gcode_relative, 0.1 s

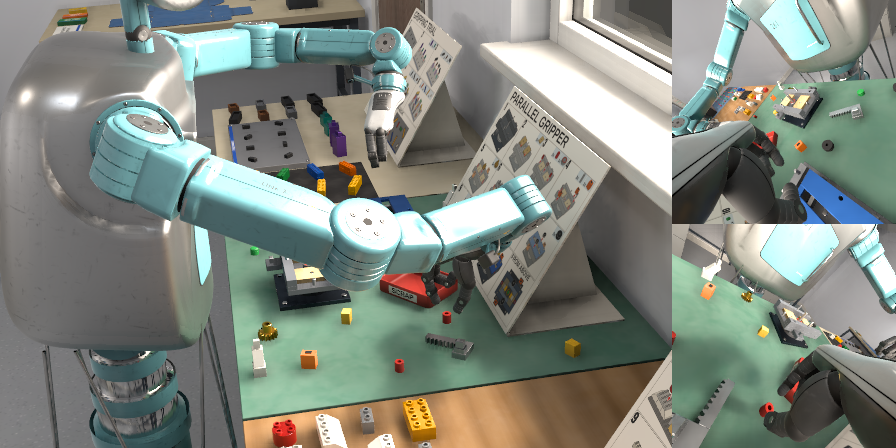R 520 -135 39, -5 5 -100, -67 74 7, 14, tips 15 26 124, 15 67 125, 6 44 75. L 489 239 132, 0 0 -100, 35 94 0, 16, tips 18 -25 107, 17 -68 108, 6 -44 74. Base. Camera 199 -1359 773, 11 90 -42, 99 -15 -6

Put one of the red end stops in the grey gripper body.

T1 G91 G1 X0.1 Y0.1 Z-5.5 A0.0 B0.0 C0.0 S14.2
T2 G91 G1 X0.0 Y0.0 Z0.0 A0.0 B0.0 C0.0 S15.4
